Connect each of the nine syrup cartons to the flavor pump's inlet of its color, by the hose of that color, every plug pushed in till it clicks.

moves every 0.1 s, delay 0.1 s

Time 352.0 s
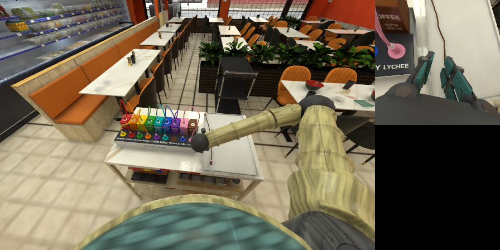C546 R527671370523584549590500457027e623583353 E489546

R514512452470479511500
R511508455472479509500e537495463
R508505463476484506500e524497475
R506504474483492503500e514498486
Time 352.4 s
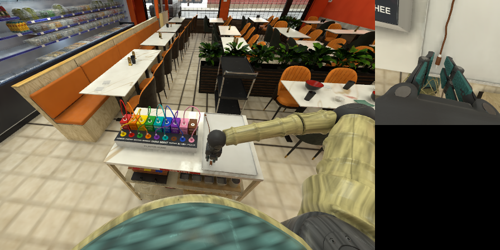C546 R533675351503599513598500482027e644581337 E489546

R503502484489498502500e508500492
hold
R500500498
hold
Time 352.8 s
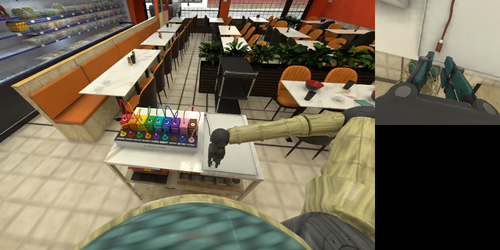C546 R534676345500600500599500486027e648580332 E489546

hold
R500504506
R501508513500502500500
R502514521500503500500
R502519526500504500500
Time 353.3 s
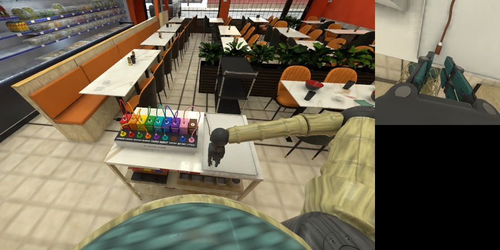C546 R535678348500600500599500485027e647581333 E489546

R501521522500504500500
R500520514
R500517506
R500514501
